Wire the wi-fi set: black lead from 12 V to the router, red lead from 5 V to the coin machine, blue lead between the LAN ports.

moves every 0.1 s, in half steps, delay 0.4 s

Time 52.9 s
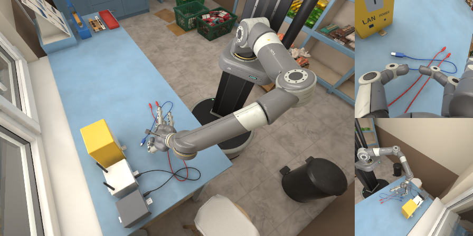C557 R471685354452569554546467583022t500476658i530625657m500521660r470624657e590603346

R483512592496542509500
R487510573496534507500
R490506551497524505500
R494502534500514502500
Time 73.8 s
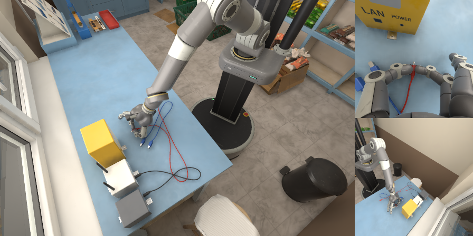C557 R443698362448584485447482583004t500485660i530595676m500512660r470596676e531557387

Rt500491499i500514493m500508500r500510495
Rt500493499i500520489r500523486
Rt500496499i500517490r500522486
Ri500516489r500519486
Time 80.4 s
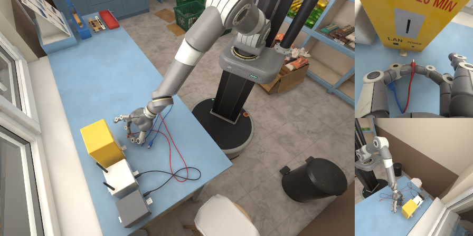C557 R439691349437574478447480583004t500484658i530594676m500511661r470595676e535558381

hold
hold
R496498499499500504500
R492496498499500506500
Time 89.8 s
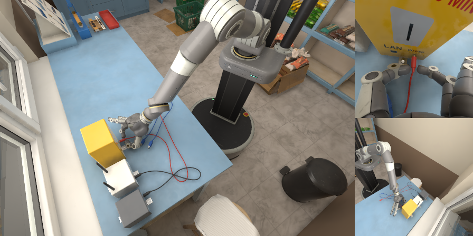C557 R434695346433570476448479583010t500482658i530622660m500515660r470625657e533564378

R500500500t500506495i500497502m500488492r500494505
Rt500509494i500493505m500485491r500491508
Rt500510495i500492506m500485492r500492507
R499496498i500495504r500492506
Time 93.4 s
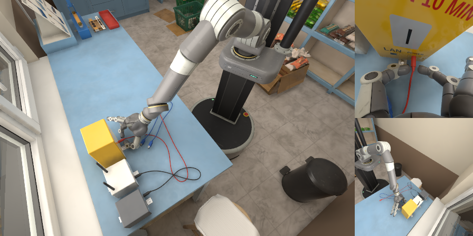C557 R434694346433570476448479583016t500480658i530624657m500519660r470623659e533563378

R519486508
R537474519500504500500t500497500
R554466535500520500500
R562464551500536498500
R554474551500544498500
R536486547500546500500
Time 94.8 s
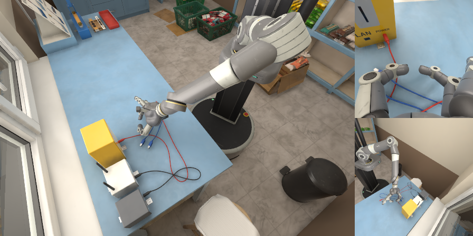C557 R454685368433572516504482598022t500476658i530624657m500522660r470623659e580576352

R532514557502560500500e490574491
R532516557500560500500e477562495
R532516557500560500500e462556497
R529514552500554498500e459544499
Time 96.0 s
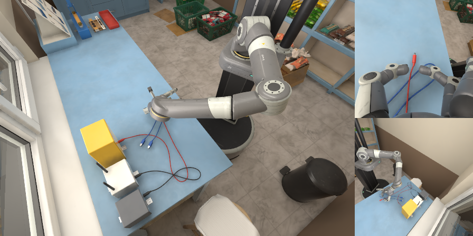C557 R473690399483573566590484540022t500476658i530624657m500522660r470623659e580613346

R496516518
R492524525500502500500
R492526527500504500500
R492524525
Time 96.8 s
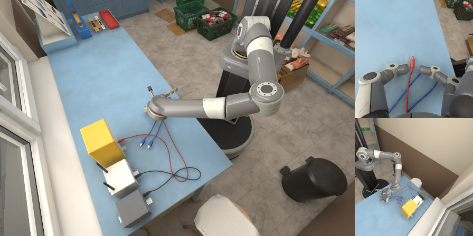C557 R472696405486573567592484537022t500476658i530624657m500522660r470623659e575617347

R500502502
hold
hold
Rt500505501m500496500r500502498
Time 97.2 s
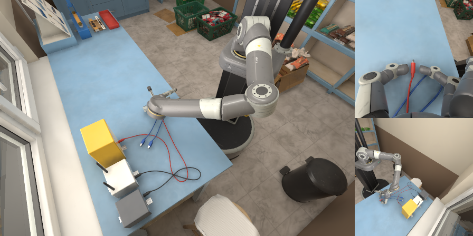C557 R471698407486573567592484537022t500477658i530624657m500522660r470623659e574618347

Rm500495500
Rt500505500m500495500
Rt500504500m500495500
Rt500503500m500495500
Rt500503500m500495500
Rt500503500m500495500
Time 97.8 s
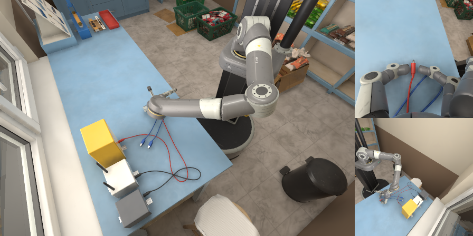C557 R471698407486573567592484537015t500480658i530624657m500518660r470622659e574618347

Rt500504500m500495500
Rt500499500m500498500
Rt500501499i500499501m500497498r500502498
R500504500t500502498i500494505m500494496r500498502
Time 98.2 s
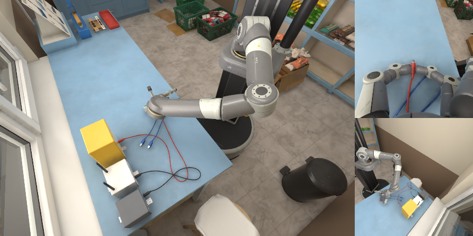C557 R471699407486573567592484537006t500484658i530624657m500513660r470622659e573618347

Rt500502498i500493506m500496497r500495504
Rt500503498i500492506m500494497r500494505
R500504500i500492506r500494504
Ri500492506r500496503
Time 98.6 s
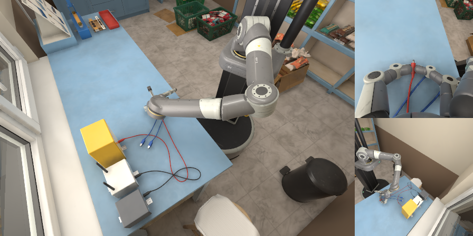C557 R471699407486573567592484537004t500484658i530624657m500511661r470622660e573618347

Ri500492505
Ri500492505r500494504
Ri500492505r500495503
hold
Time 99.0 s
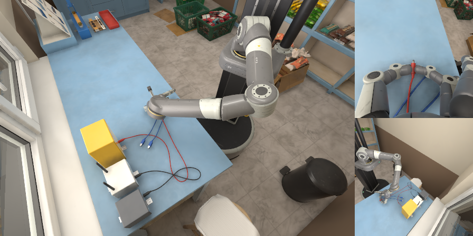C557 R471699407486573567592484537004t500484658i530615665m500512660r470615665e573618347

Ri500494504r500494504
Rr500492505
hold
R500506500
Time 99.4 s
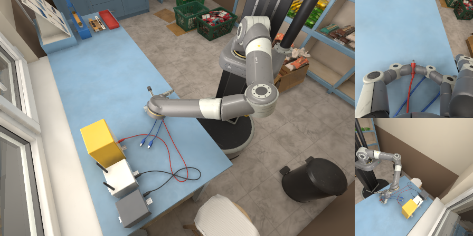C557 R471699407487573567591483537004t500484658i530605671m500512660r470613667e573618347

hold
Rr500492505
R500498500500500500500t500505498i500501499m500492496r500493504
R500488500500500502500t500509496i500503498m500485492r500494503
R499478496499498504500t500513492i500501499m500479486r500494503
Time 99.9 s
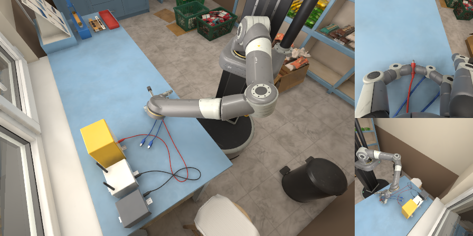C557 R471699407487573567591483537004t500484658i530600674m500512661r470611668e573618347

R503466478500492500500t500512493i500497501m500480487r500492504
R507460461501484496500t500509495i500493503m500485491r500492504
R511466433503472495500t500507496i500493503m500489493r500492504
R515476407504462493500r500494503
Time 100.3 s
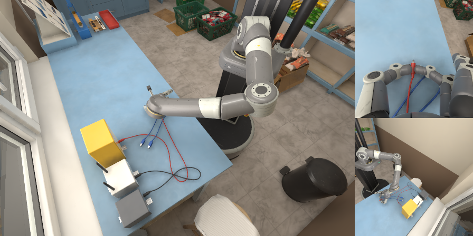C557 R471696407486573567591483537004t500484658i530602673m500511661r470605671e574616347

R516486395504458491500i500498501m500488493
R516492395506458491500t500509495m500486491
R516494397508460492500t500510494m500484490
R518494395508458492500t500511493m500482488
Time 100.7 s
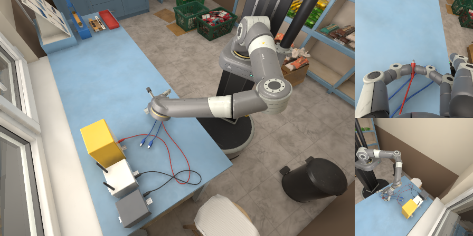C557 R473689393476573564581479555004t500484658i530595676m500511661r470596675e584610346

R516494395506458493500t500513492m500480486
R516492395508458494500t500514491m500478485
R516494395508458494500
R516498397507458496500
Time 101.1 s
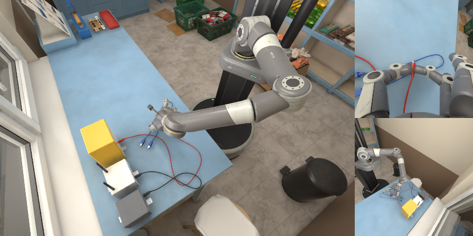C557 R477687369462572558558470576004t500484658i530594676m500511661r470594676e596608346

R518500397509460496500
R518502397509458496500
R516504397509458498500
R516504397509458498500
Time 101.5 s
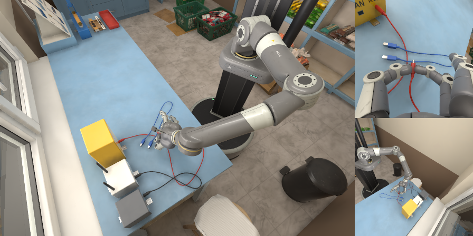C557 R480686346448571548530463588004t500484658i530594676m500511661r470594676e603606347

R516506395511458498500
R516506397510458500500
R515506399508458502500
R515504399508458502500
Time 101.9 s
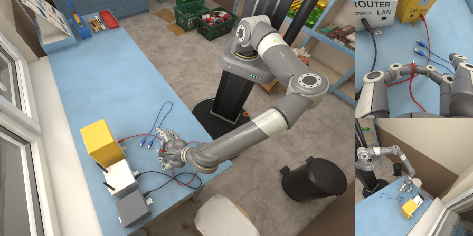C557 R483687322436569535501455589004t500484658i530594676m500511661r470594676e607607348

R509506397508460502500
R501510400508464502500
R488514419505472503500
R477512439501480502500
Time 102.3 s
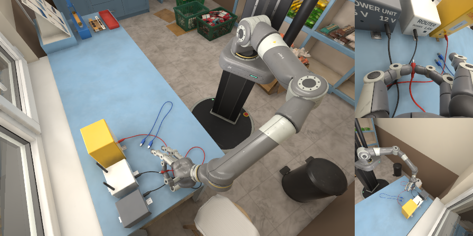C557 R487688299427566519473448581004t500484658i530594676m500511661r470594676e607610348

R473512459500488500500
R471510473
R475508484t500513492m500480487
R483506492t500511493i500499501m500482488
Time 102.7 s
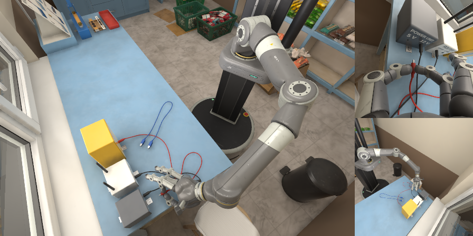C557 R485690280424564506458443571004t500484658i530594676m500511661r470594676e600615346

R492502498t500508495i500497501m500487492r500498501
Rt500507496i500498501m500489493
Ri500499500r500499500
R498500500i500502500r500501500
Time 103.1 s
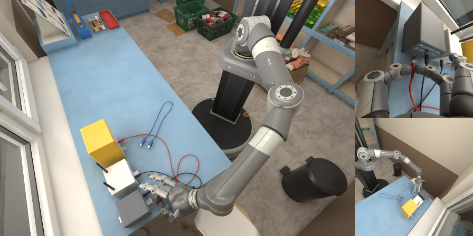C557 R480692276424564505457443570004t500484658i530594676m500511661r470594676e592618346

hold
hold
R495498497500498502500
R489498493500496502500
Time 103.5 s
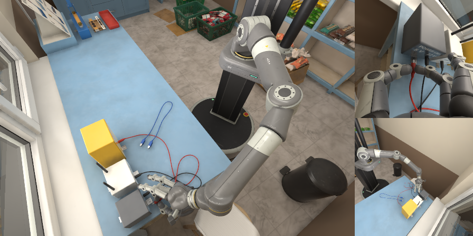C557 R480692276424564504456444570004t500484659i530593677m500511661r470593677e592618346

R485498493500496502500
R487498495500496502500
R489498493
R491498494
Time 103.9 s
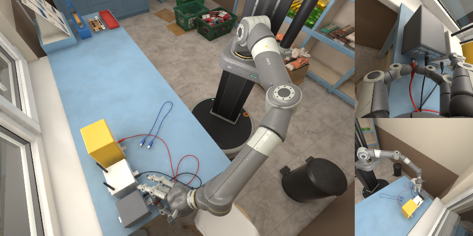C557 R479692275423564503456443570004t500484659i530594677m500511661r470594677e591618346

R491500496
R491500496i500500499m500488493
R493498494t500509495m500486492r500500499
R493498494t500510494m500484490
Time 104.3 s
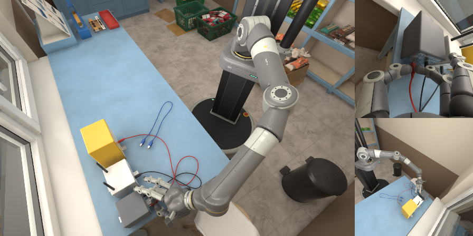C557 R476692274423563502455443569004t500484659i530594677m500511661r470594677e589619346

R491500496t500512493m500482489
R491500496t500513492m500480487r500501500
R493500496t500514491m500478486
hold
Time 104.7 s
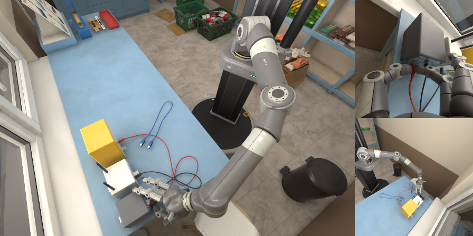C557 R475691273423563502455443569004t500484659i530594676m500511660r470594676e587619346

hold
hold
hold
R497498497
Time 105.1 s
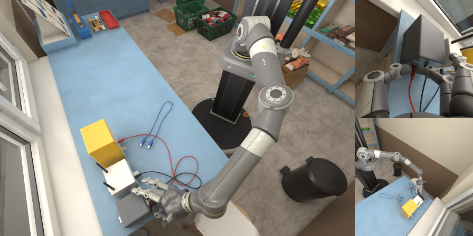C557 R474692272422563502455443569004t500484659i530594676m500511660r470595676e586620346

R497496495
R495496495
R495496495
R495498497
R493498496
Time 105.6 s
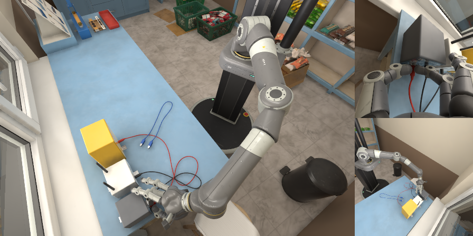C557 R474691272423563502455443569004t500484659i530594676m500511660r470595676e586619346

hold
hold
hold
hold
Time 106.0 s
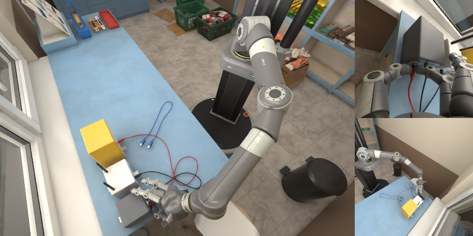C557 R474691272423563502455443569004t500484659i530594676m500511660r470595676e585619346

hold
R498500500
R500500500t500511493m500484490
Rt500504498m500494497
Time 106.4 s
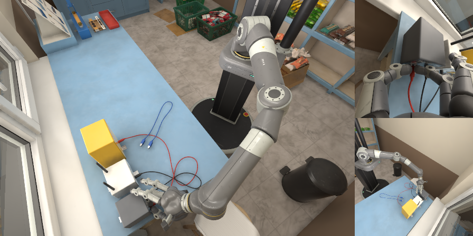C557 R474691272422563502455443569004t500484659i530594676m500511660r470595676e585620346

Rt500499500m500501500
Rt500498500m500502500
Rt500496500m500504500
Rt500494500i500506498m500507500r500505497
Rt500497499i500515492r500516491
Ri500517491r500517491
Ri500516490r500516490
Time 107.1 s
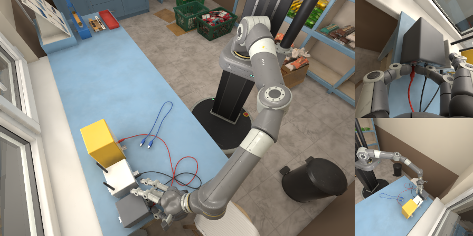C557 R474691272422563502455443569007t500482659i530594676m500512660r470595676e585620346

Ri500515490r500514490
R501502502i500513490r500512490
R508506508500500502500r500509493
R515512516497498503500t500501500r500505496
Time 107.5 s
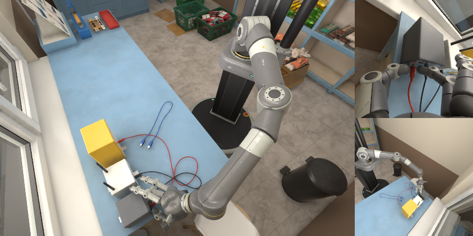C557 R474691272422563502455443569015t500479658i530611667m500518660r470611667e585620346

R516514518497498505500i500503497
R515512516
R508508508500500502500i500504496
hold
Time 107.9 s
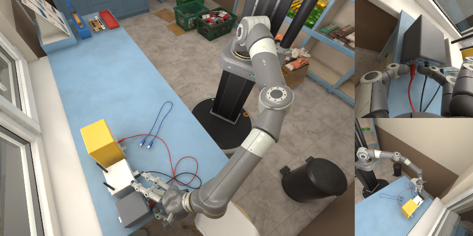C557 R476693273422562501455443569016t500479658i530622660m500518660r470624658e589620346

hold
Rt500504500i500503497m500495500
hold
Rt500504500m500495500
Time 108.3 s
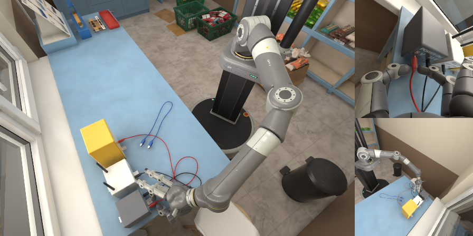C557 R478694275420561500456443570014t500480658i530622660m500518660r470624657e594620346

Rt500504500m500494499
Rt500501499i500503497m500496498
Rt500504497i500500499m500490494r500495505
Rt500509494i500497503m500484489r500493506
Rt500512493i500494505m500480488r500493506
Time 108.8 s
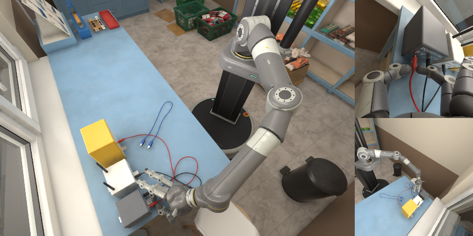C557 R478694275421561500456443569007t500484658i530621660m500514661r470624657e594620346

Ri500494505r500492506
R498496500i500493505r500492506
R497496497t500512494i500494504m500480488r500492506
R493496496t500512493i500496503m500479487r500492505
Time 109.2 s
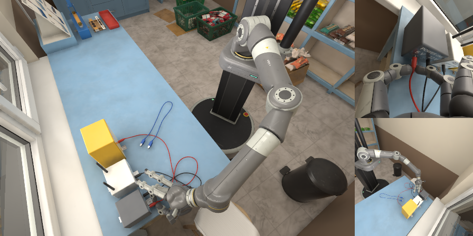C557 R478694275420561500456443569004t500485657i530617663m500512659r470619662e594620346

R489496493i500495503r500492505
R485496493
R483496492i500498501r500494503
R482496490i500497501
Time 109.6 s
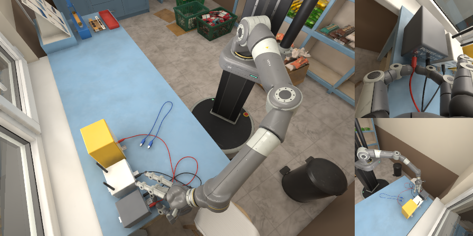C557 R478694275421561500456443569003t500485657i530610669m500512659r470611668e594620346

R484498490i500496502r500495502
Ri500496502r500495502
Ri500495503r500495502
R485496493
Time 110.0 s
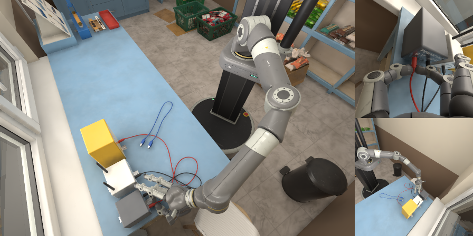C557 R476694275421561500456443569003t500485656i530606671m500512659r470602673e591621346

hold
hold
R489496495
R494496499
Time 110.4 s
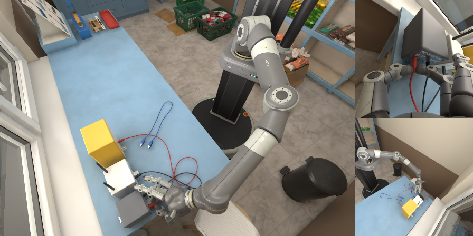C557 R476694274421561500456443569003t500485656i530600674m500512659r470596675e591621346

R498496500
R501498502
hold
R500498502
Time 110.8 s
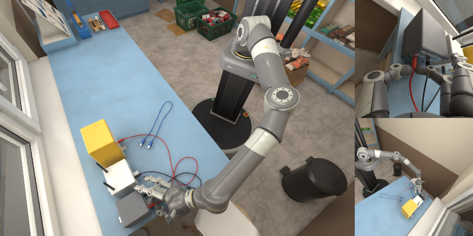C557 R476694275420561500456443569003t500485656i530598675m500512659r470596676e592621346

hold
hold
Rt500511494i500503498m500481488r500502499
Rt500505497i500512493m500491494r500513493
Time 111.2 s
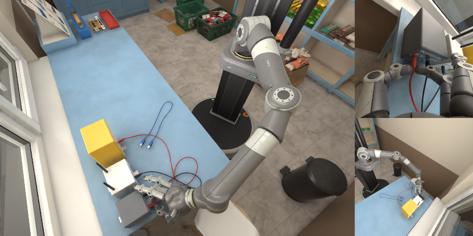C557 R477694275420561500456443569003t500485657i530598675m500511660r470596676e593620346

Rt500497500i500520487m500502499r500525485
Rt500495501m500507500r500521487
Rt500494501i500513490m500508501r500516489
Rt500495501i500510492m500507501r500508493
Rt500498500m500502500
Rr500503497
